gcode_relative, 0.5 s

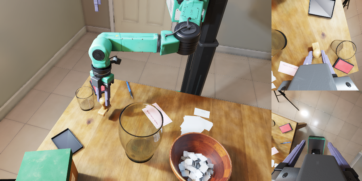R 495 31 1056, 0 0 -100, 0 -100 0, 80. L 433 513 861, 5 6 -100, 84 -55 1, 30. Camera 314 1075 1455, -1 -72 -69, -100 1 1

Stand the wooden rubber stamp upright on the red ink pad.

T2 G91 G1 X0.0 Y-9.6 Z-0.6 A-0.1 B0.0 C1.7 S0.0
